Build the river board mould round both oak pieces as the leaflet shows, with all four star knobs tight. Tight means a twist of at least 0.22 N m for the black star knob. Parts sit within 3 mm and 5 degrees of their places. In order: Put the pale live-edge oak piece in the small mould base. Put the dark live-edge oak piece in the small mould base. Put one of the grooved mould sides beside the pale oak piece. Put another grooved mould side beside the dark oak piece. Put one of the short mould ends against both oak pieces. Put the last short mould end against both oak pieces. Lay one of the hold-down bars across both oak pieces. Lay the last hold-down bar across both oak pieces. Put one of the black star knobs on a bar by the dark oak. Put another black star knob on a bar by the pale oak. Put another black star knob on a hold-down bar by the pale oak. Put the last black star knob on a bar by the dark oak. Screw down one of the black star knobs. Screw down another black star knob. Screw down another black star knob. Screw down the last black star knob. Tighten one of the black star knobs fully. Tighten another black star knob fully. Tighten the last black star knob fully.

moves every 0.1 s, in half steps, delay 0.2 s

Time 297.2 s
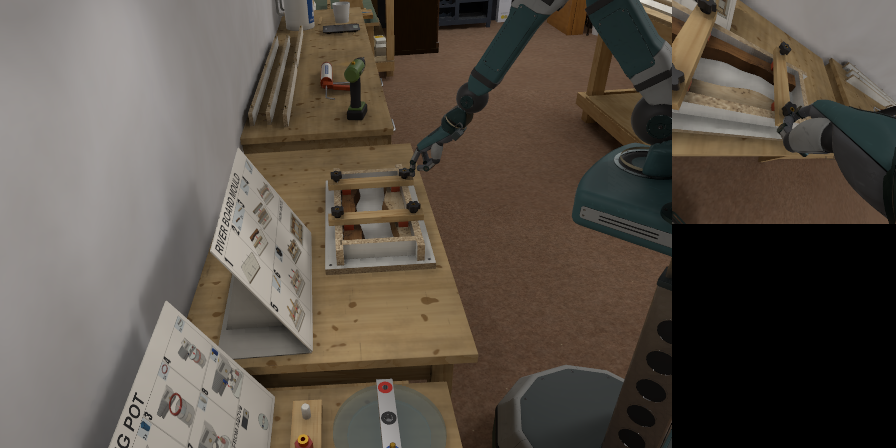C533 R552665559511599493417513554000t533578595i524603623m505540564e615537524

R471502524500500500500i504508498
R481500531500504500500i502509498
R498498534500506500500i501509497
R512498533500508500500i500507497
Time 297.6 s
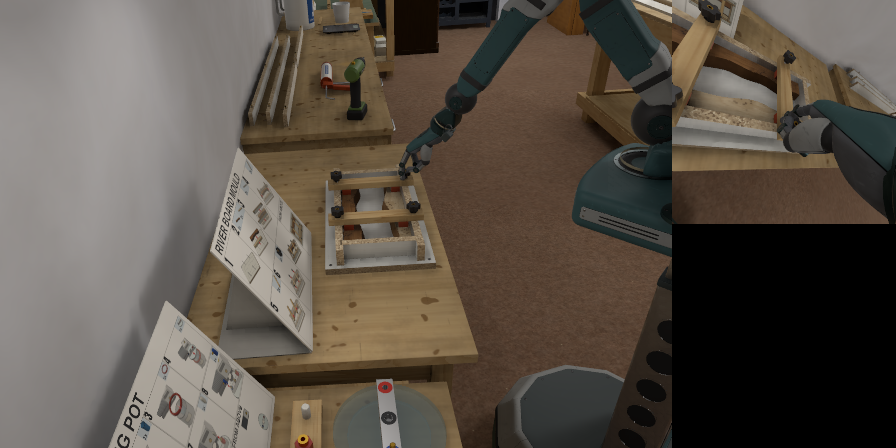C533 R546665561512599493416514552000t533578595i532604623m505540564e612539525

R526500528500508500500i498505498
R533500521500508500500i495502500
R535500504500506500500i495499501
R533500491i495495503
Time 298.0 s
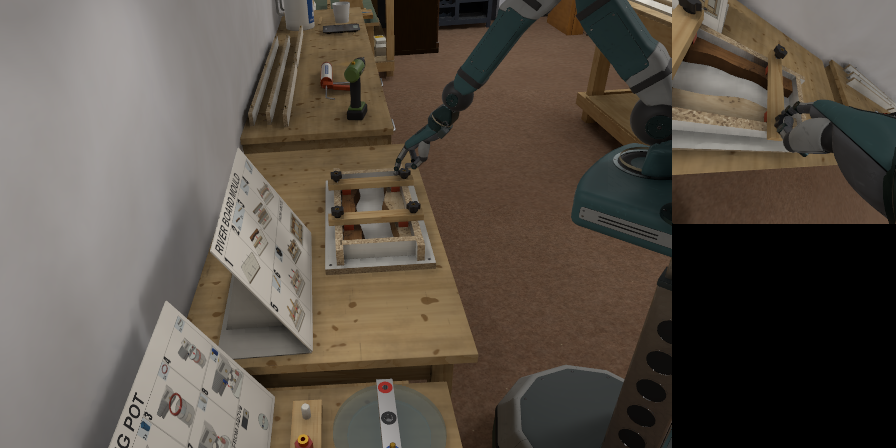C533 R548665567512599493418514555000t533578595i534616618m505540564e614539527

R526500491500502500500i494492505
Ri494488507
Ri496485507
Ri498491503
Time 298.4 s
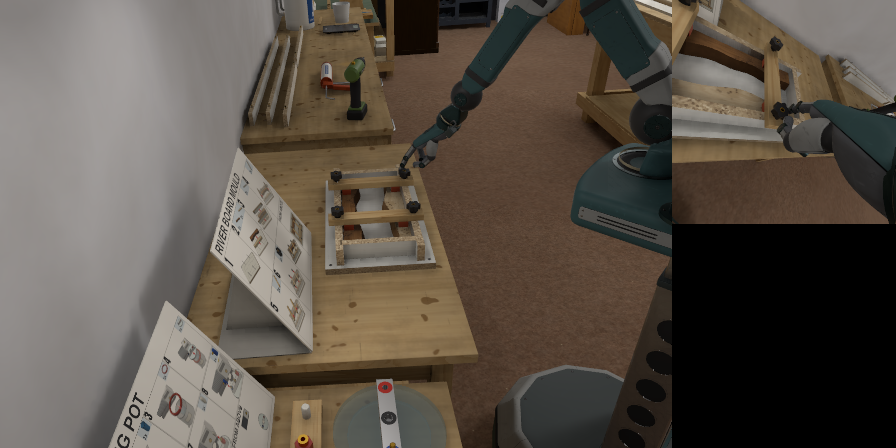C533 R553665566511599492419514557000t533578595i529618618m505540564e616537526

Ri499493502
Ri500497501
R501500492i502500500
R506500481500498500500i503503499
